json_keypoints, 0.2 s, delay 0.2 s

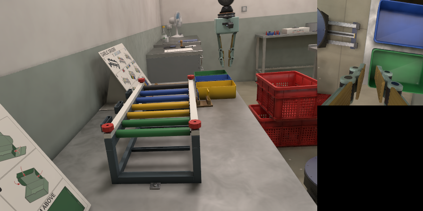R 691 -129 114, 0 0 -100, 100 0 0, 25. Base. Camera 903 1301 372, 13 -94 -32, -99 -10 -9
{"arm": {"points": [690.7, -129.4, 233.8, 668.2, -129.1, 113.8, 713.4, -129.1, 113.8]}, "base": [0.0, 0.0, 0.000]}

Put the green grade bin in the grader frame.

{"arm": {"points": [691.9, -131.2, 207.1, 669.4, -131.1, 87.1, 714.7, -131.2, 87.2]}, "base": [0.1, 0.1, 0.000]}
